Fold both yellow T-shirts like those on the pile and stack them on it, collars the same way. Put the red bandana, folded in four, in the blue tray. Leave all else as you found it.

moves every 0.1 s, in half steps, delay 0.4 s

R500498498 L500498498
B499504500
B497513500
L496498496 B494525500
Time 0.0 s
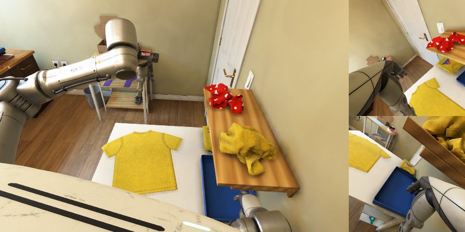C541 R569678320500600500518500598104t509490633i525612635m507613635r489613631e567677224 L479592399500600500482500402104t509510633i525388635m507387635r489387631e396577352

B491538500
B488549500
B486557500
B485562501
B485564501
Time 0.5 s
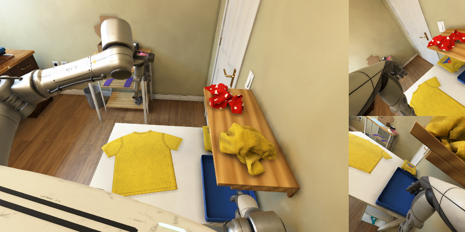C541 R565679320499600499518501598104t509490633i525612635m507613635r489613631e562677224 L476592399499600500482499402104t509510633i525388635m507387635r489387631e391577352

B485563500
B486559500
B487553500
B489545501
B492534500
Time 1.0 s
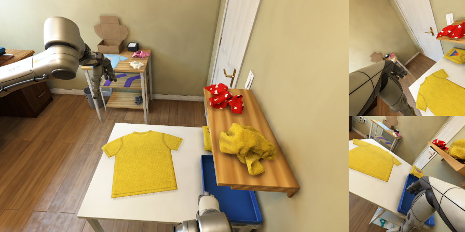C541 R530678318500600500518501598104t509490633i525612635m507613635r489613631e532677222 L440592397500600500483500402104t509510633i525388635m507387635r489387631e360577350

B495521500
B498509500
B500506499
B502512496
B504522492
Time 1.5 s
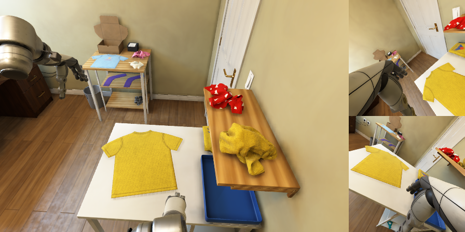C541 R506678317500600500518500598104t509490633i525612635m507613635r489613631e505677221 L416592395501600500483500402104t509510633i525388635m507387635r489387631e334577348

B506532489
B507541486
B508548484
B509554482
B510559480
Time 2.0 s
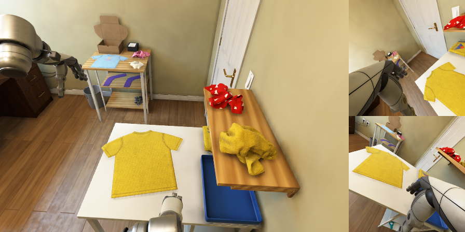C541 R502679317499600500520501598104t509490633i525612635m507613635r489613631e498677221 L413591397499600500481500402104t509510633i525388635m507387635r489387631e328577351

B511564478
B512568477
B512570477
B513571476
B513571476
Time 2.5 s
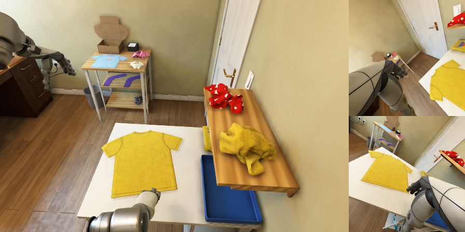C541 R483678321500600500525501597104t509490633i525612635m507613635r489613631e474677226 L398592406500600500476500403104t509510633i525388635m507387635r489387631e311577365

B512570476
B511567478
B511563479
B510558481
B509552482
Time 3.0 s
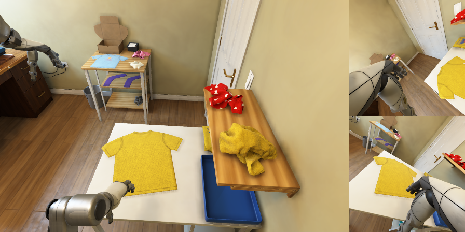C541 R453678331500600500534501594104t509490633i525612635m507613635r489613631e439677235 L377592423500600500467500406104t509510633i525388635m507387635r489387631e289577388

B508545485
B507537487
B505529490
B503520493
B501511497
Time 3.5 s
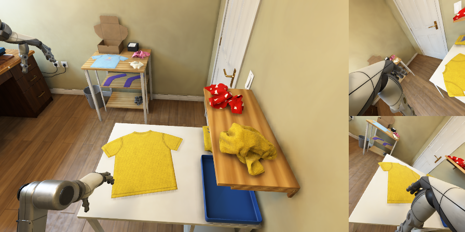C541 R431678339500600499541501591104t509490633i525612635m507613635r489613631e409677245 L362592437500600500460500408104t509510633i525388635m507387635r489387631e271577409

hold
hold
hold
hold
hold
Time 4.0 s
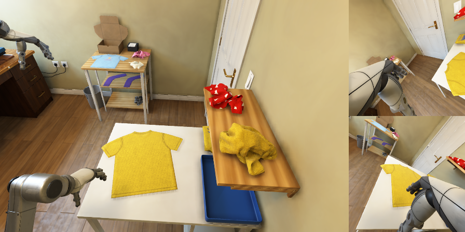C541 R423678343500600499543501590104t509490633i525612635m507613635r489613631e397677250 L357592443500600499457500410104t509510633i525388635m507387635r489387631e265577419

hold
hold
hold
hold
hold
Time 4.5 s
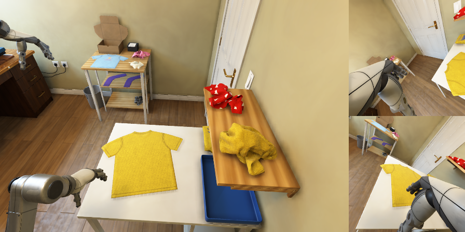C541 R423678343500600500543501590104t509490633i525612635m507613635r489613631e397677251 L357592442500600500457500410104t509510633i525388635m507387635r489387631e264577419

hold
B502503496
B506509488
B511517478
B516523469
B521529461
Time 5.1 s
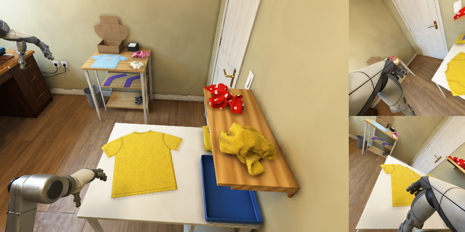C541 R423678343500600500543501590104t509490633i525612635m507613635r489613631e397677251 L357592442500600500457500410104t509510633i525388635m507387635r489387631e264577419

B525535454
B529541446
B533545439
B536548434
B539552429
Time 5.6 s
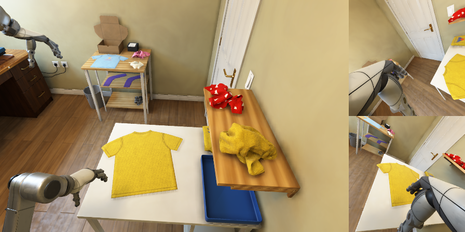C541 R423678343500600500551500586104t509490633i525612635m507613635r489613631e389677254 L366592448500600500450500414104t509510633i525388635m507387635r489387631e271577433

B542555425
B543557422
B544558420
B545559419
B546559418
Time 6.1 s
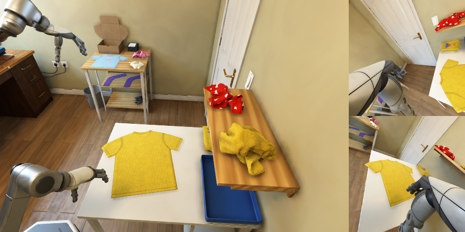C541 R423678345500600500569500573104t509490633i525612635m507613635r489613631e369677266 L390592461500600500432500427104t509510633i525388635m507387635r489387631e294577467

B545558420
B543556423
B541554426
B538551429
B535547435
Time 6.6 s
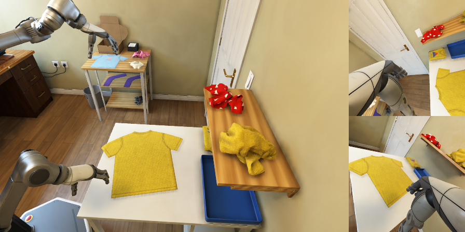C541 R423678349500600500587500550104t509490633i525612635m507613635r489613631e349677288 L425592468500600500414500450104t509510633i525388635m507387635r489387631e335577501

B532543442
B528538448
B523533455
B519527463
B515521472
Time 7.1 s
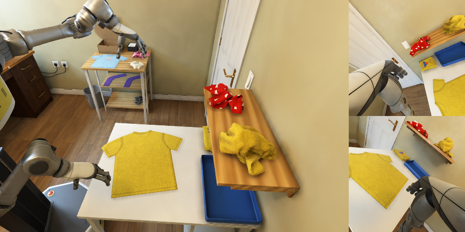C541 R424678351499600500597501525104t509490633i525612635m507613635r489613631e336677312 L457592466500600500403499474104t509510633i525388635m507387635r489387631e379577521

B510514481
B505508490
hold
hold
hold
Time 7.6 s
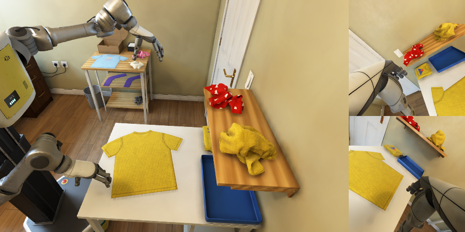C541 R425678352499600500599501511104t509490633i525612635m507613635r489613631e332677327 L474592461500600500401499488104t509510633i525388635m507387635r489387631e407577527

hold
hold
hold
hold
hold
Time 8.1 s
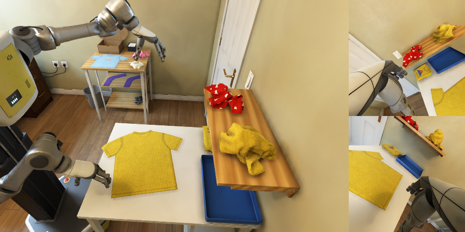C541 R425678352500600500600500508104t509490633i525612635m507613635r489613631e332677328 L477592459500600500400500491104t509510633i525388635m507387635r489387631e410577528

L496498498
R498506500e504508500 L498506500e502510498
R498520500e504522500 L498520500e502522498
R498534500e506536500 L498534500e502536498
R498546500e502544500 L498544500e500546498
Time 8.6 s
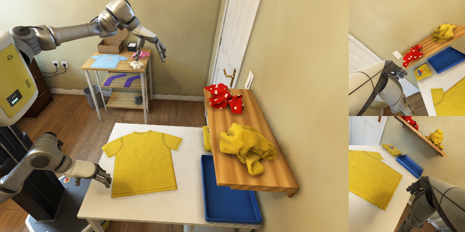C541 R425678352499600500600501508104t509490633i525612635m507613635r489613631e332677328 L477592460500600500400500491104t509510633i525388635m507387635r489387631e410577528

R498554500e496546500 L498552500e500552500
R498552498e496544500 L496552500e500552500
R498544500e500542500 L496546500e500546498
R498540500e504542502 L496540498e502544498
R498542500e504544500 L498540498e502544498
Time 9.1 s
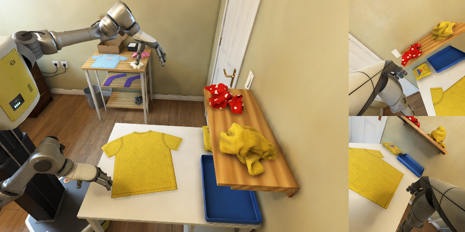C541 R425685352499600500600501508104t509490633i525612635m507613635r489613631e332683329 L477599460500600500400500491104t509510633i525388635m507387635r489387631e410584528

R498542500e506544500 L498540500e502544498
R498542500e504544500 L498542500e500544498
R498538500e506544500 L496538500e502542498
R498540498e504544500 L496540500e502544498
R498540498e504544500 L498540500e502544498
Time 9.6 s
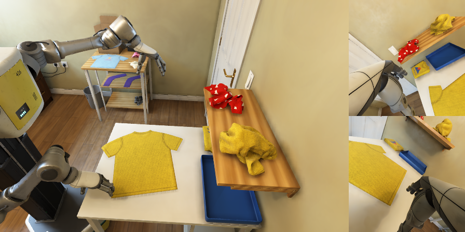C541 R425698352499600500600501508104t509490633i525612635m507613635r489613631e331694329 L477611460500600500400500491104t509510633i525388635m507387635r489387631e409596528

R498540500e506544500 L498538500e502542498
R498530500e514544499 L498530498e502536496
R498516500e514530499 L498516500e502524496
hold
hold
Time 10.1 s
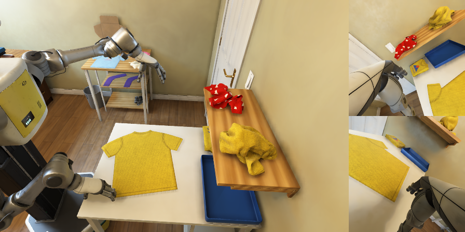C541 R425709352499600500600501508104t509490633i525612635m507613635r489613631e331706329 L477623460500600500400500491104t509510633i525388635m507387635r489387631e409607528

hold
hold
hold
R500500500t500503501i500497501m500497500r500497500 L494512498t500497501i500503501m500503500r500504500
R502500502t501507501i500493501m500493500r500493500 L490526496t501493501i500507501m500507500r500507500
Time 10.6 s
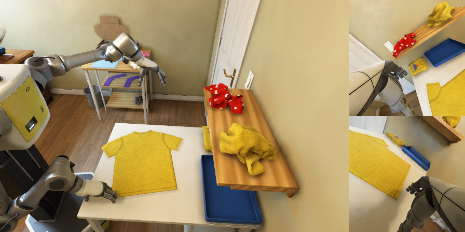C541 R425713352499600500600501508104t509490633i525612635m507613635r489613631e332712328 L477627460500600500400500491104t509510633i525388635m507387635r489387631e410612528

R504502504t501509500i500490500m500490500r500490500 L488538495t502490500i500510500m500510500r500510500
R504502504t502510500i500490499m500489500r500489500 L486546495500498500500t502490500i500510500m500511500r500510500
R504502504500498500500t502509500i500491499m500489500r500490500 L484554493t501491499i500509499m500511500r500510500
R504502506t502510500i500491500m500489500r500490500 L480560491500498500500t501491500i500509500m500511500r500511500
R504502506t502510500i500490500m500489500r500490500 L478566489t502490500i500510500m500511500r500511500
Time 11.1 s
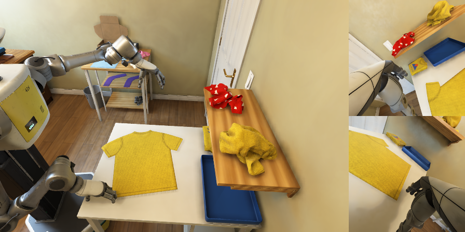C541 R425713352499600500600501509096t509495634i525606636m506608635r489608631e332712329 L476630459500600500400500491096t510505634i525393636m506392635r489392631e409614528

R506502506t502510500i500490500m500489500r500489500 L474570489500498500500t502490500i500510500m500511500r500511500
R506502508500498500500t502510500i500490500m500489500r500489500 L470574489t502489500i500511500m500511500r500511500
R508504508t502510500i500489500m500489500r500489500 L469574487500498500500t502490500i500511500m500511500r500511500
R508504508t502509500i500489500m500493500r500490500 L465578484500498500500t502491500i500511500m500507500r500510500e488546501
R508504508500498498500t501508500i500495500m500495500r500495500 L461578482500498500500t501492500i500505500m500505500r500505500e488546499
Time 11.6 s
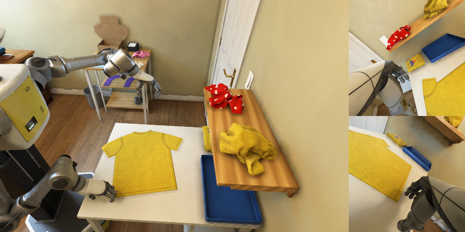C541 R427714354499600500600501509064t512511634i525590635m506590635r489591631e334712329 L472646457500600500401500489064t512489634i525409636m506410635r489409631e408623530

R508502508t500502500i500496500m500496500r500496500 L457578480500498500500t500498500i500504500m500504500r500503500e488550497
R508504508t500503500 L455578480500498500500t500498500e486554495
R508504508500498500500t500503500i500497500m500499500 L453576480500498500500t500499500i500503500m500501500e486554491
R508504508t501513498i499493499m500497499 L451576480500496500500t501489498i499507498m500503499e484554493
R510504508t500501500i501500500m500499500 L449574478t500499500i500500499m501500500
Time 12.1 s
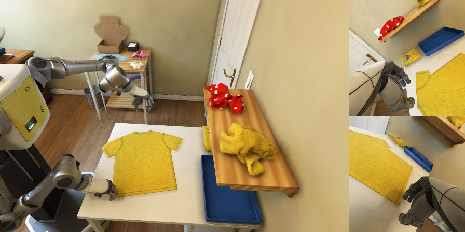C541 R429715356499600500599501511037t514523634i525576635m506578635r489577631e336712330 L465664454500600500401500488037t514476634i525424636m506422635r489423631e404635531

R510502510i500502500m500501500 L449570476i500498500m500499500
R508504510500498500500m500501501 L445566475t499504501m500499500
R508504510m500501500 L443562475
R508504508500498498500 L441558475500498502500
R508502508 L439556473e485546481
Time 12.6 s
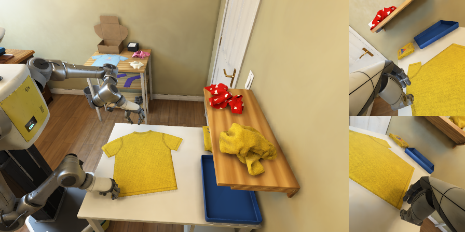C541 R432717358500600500599500512026t515531634i525572635m506574635r489575631e338713331 L451686448501600500401501485027t515470633i524428634m507426635r489424631e400649529

R508502506500498500500 L439554471500500500500e485544481
R508502508 L437550471
R508504508 L437544473
R506502508502498498500 L439538475
R506502506 L443534475e485536477
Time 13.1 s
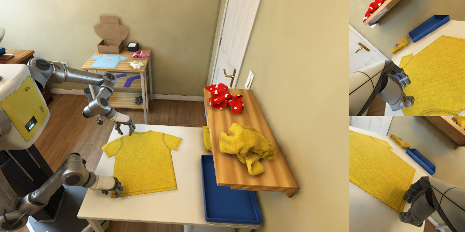C541 R434718361500600500599500514032t515527634i525575635m506575635r489575631e340713332 L437702442500600500401500484032t515473634i525426635m507425635r489424631e396663525

R504502504 L447532476e487532477
R504502504 L453528478e487530479
R504502504 L457524482e487528481
R504500504500498500500e510498492 L463518484
R502500504e511496482 L471514487
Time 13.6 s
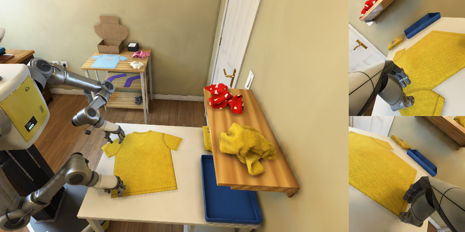C541 R437719363500600500599500515032t515527634i525575635m506575635r489575631e342713333 L421713435501600500401501485032t515473634i525426635m507425635r489424631e391675519

Re509496484 L482506491
L492502498
hold
hold
hold
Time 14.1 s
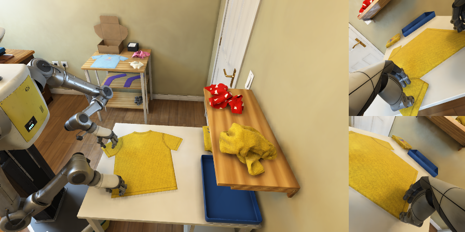C541 R438719364500600500599500516032t515527634i525575635m506575635r489575631e344713332 L412718431501600500401501485032t515473634i525426635m507425635r489424631e388682514

hold
R498496500 L498498500
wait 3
R498506500 L498508502
R500514500 L500516502
R500518500498500500500 L502522502
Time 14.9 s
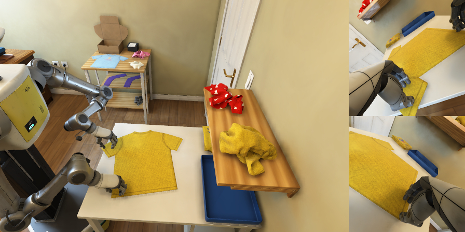C541 R438719364500600500599500516032t515527634i525575635m506575635r489575631e344713331 L412718431500600500401500485032t515473634i525426635m507425635r489424631e387682514

R500518500 L502520500
R500510500 L500512502
hold
L498498500500500502500
R498500500
hold
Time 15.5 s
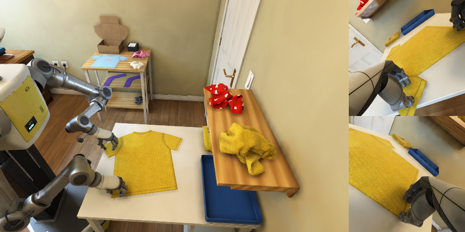C541 R438723364500600499599500516032t515527634i525575635m506575635r489575631e342713331 L412723431500600500401500485032t515473634i525426635m507425635r489424631e386683514

hold
R498500500 L498502500
R498502500 L498504500
R498504500 L498504500
R498504500 L498504500
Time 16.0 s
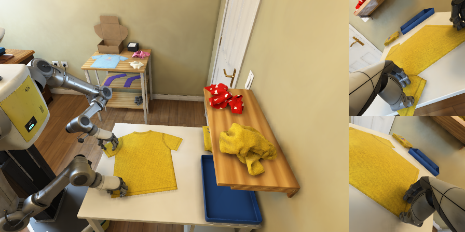C541 R438723364500600500599500516032t515527634i525575635m506575635r489575631e342713331 L412723431499600500401499485032t515473634i525426635m507425635r489424631e386683515

R500504500 L498504500
R500504500
R498504500 L498502500
R498504500
hold
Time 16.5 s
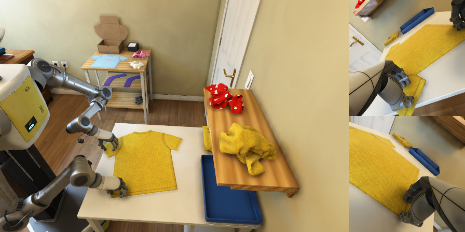C541 R438724364500600500599500516032t515527634i525575635m506575635r489575631e342713331 L412724431499600500401499485032t515473634i525426635m507425635r489424631e385683515

Ri501501501
Li501500501m500500501
Rm500501501
Rt500502500i500499500m500499501r500498500 Lt500499500i500501500m500501500r500502500
Rt501505500i500496500m500496500r500495500 L500504500500500500500t501496500i500504500m500504500r500505500
Ri500495500m500495500r500495500 Li500506500m500505500
Rt501504500i500495500m500495500r500495500 L498502500t501496500m500505500r500505500
Rt501504500i500495500m500495500r500495500 Lt501497500i500506500m500505500r500505500
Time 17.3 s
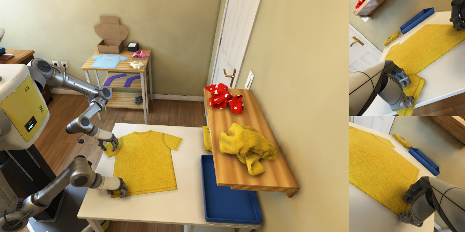C541 R438725364501600500599499516031t515527634i525574635m506574635r489575631e341713331 L412724431500600500401500485031t515473634i525426636m507426635r489424631e385684515

R496502500i500495500m500495500r500495500 Lt500497500i500506500m500505500r500505500
Rt501503500i500495500m500495500r500495500 Lt500497500i500506500m500505500r500505500
R498504500t501504500i500495500m500495500r500495500 Lt501496500i500506500m500505500r500505500
Ri500495500m500495500r500495500 Li500506500m500505500r500505500
Rt501504500i500495500m500496500r500495500 Lt501496500i500506499m500505500r500505500
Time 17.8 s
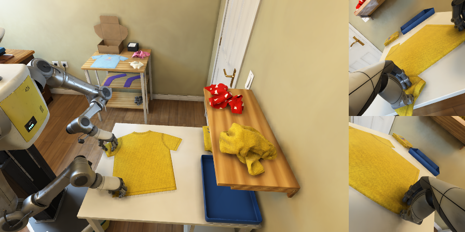C541 R439725364501600500599499516018t516533634i525567635m506567635r489567631e341713331 L412724431500600500401500484019t515468634i525433636m507432635r489432631e385684515

Rt501504500i500496500m500496500r500495500 L496504500t501496500i500507499m500505500r500505500
Ri500496500m500496500r500495500 Lm500505500r500505500
Rt501504500i500496500m500496500r500494500 Lt501496500i500504500m500505500r500505500
Rt501504500i500495500m500495500r500494500 Lt501496500i500504499m500505500r500505500
Rt501505500i500495499m500495500 Lt501495500m500505500r500505500
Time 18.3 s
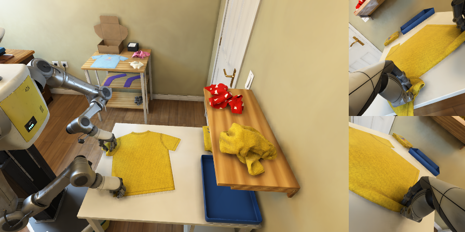C541 R439725364501600500599500516005t516538634i525559635m506560635r489559632e341713331 L412724431500600500401500484006t516463634i525443635m507440635r489440631e385684515

Rt501507500m500495500 Lt501494500
Rt501511497i499494498m500497499 Lt501490497i498504499m500502499
Rt503527489i496486494m499493496 Lt503474490i496513495m499507496
Rt505540479i493478489m499488493 Lt505461480i493521490m498512493
Rt506544477i493476488m499486493 Lt506458478i492523488m498514493
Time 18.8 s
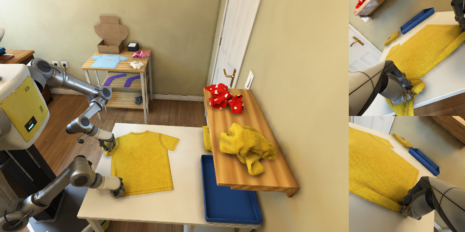C541 R439724364501600500599500516000t517539635i525554636m507555636r489551632e342713331 L412724431500600500401500485000t517461635i526447635m507447636r489448632e385684515

R498502498t506543477 Lt506459478i492521489m499513493
Rt506543477 Lt506459478
R498504500t506542477 L500504500t506459478i492522488m498514493
Rt506542477 Lt506459478
Rt506542477 Lt506459478
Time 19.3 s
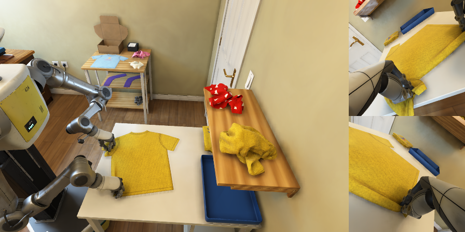C541 R438724364500600500599500516000t517541635i526553635m505554635r489551632e342713331 L412724431500600500401500485000t517459635i526448635m507447636r489449632e385684515

Rt506542477 Lt505460478
Rt506542477 L498506502t505460478
Rt506542477 Lt505460478
Rt506542477 L498504500t505460478m501511493
Rt506542477 Lt505460478
Rt506542477 Lt505460478
Rt506542477 Lt505460478m499512493
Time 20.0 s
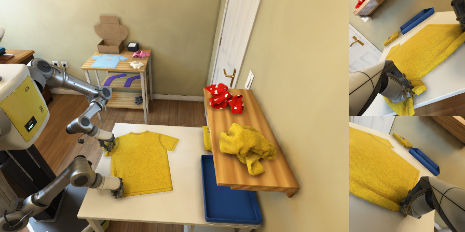C541 R438725364500600500599500516000t517542635i526553635m503552635r489550631e342713331 L412725431500600500401500485000t517458634i526447635m504449635r489449631e385684515

Rt506542477 Lt505460478
Rt506542477 Lt505460478
Rt506542477 Lt505460478
Rt506542477 Lt505460478
Rt506542477 Lt505460478
Rt506542477 Lt505460478
Rt506542477 Lt505460478
Rt506542477 Lt505460478
Rt506542477 L498502500t505460478
R498500498t506542477 L500496500t505460478
R500496498502502500500t506542477 L502488500t505460478
R500492500t506542477 L504480502t505460478
R500488500t506542477 L504476502t505460478
R500486500t506542477 L506474500500500498500t505460478
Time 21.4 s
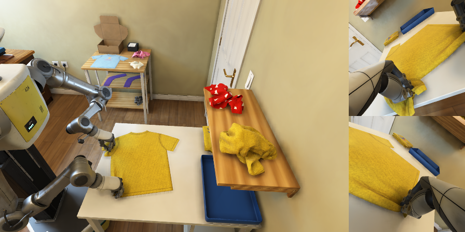C541 R438725364500600500599500516000t517542635i526553635m503552635r489550631e342713331 L412724431500600500401500485000t517457634i526447635m507448635r489449631e385684515

R502486500t506542477 L510474500t505460478
R504484500t506542477 L512472503t505460478
R504484500t506542477 L514472503t505460478e518482503
R504484502t506542477 L518472503t505460478
R506486502t506542477 L520472503t505460478
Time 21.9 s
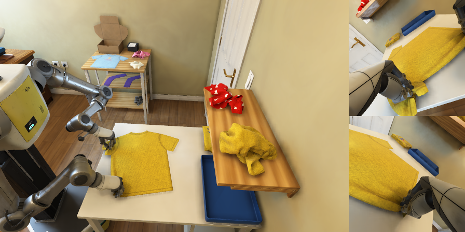C541 R439722364500600500599500515000t517542635i526553635m503552635r489550631e343713331 L414719431500600500401500485000t517457634i526447635m507448635r489449631e386683514

R506486502t506542477 L522474503t505460478
R506486500t506542477 L524476503t505460478
R508486500t506542477 L526478505t505460478
R508488502t506542477 L526480505t505460478
R508490502t506542477 L528482505t505460478
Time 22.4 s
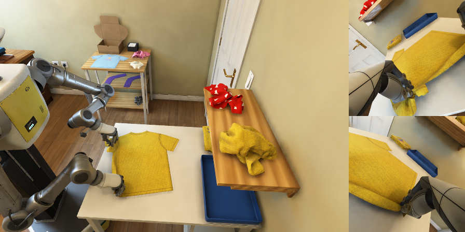C541 R441719364500600500599500515000t517542635i526553635m503552635r489550631e346713331 L419712432500600500401500485000t517457634i526447635m507448635r489449631e390679515

R508492502t506542477 L528484505t505460478e516480507
R508492500t506542477 L528486505t505460478e514480507
R508494500t506542477 L526490505t505460478e510484506
R506494500t506542477 L524492503t505460478e508486504
R506496502t506542477 L522494503t505460478
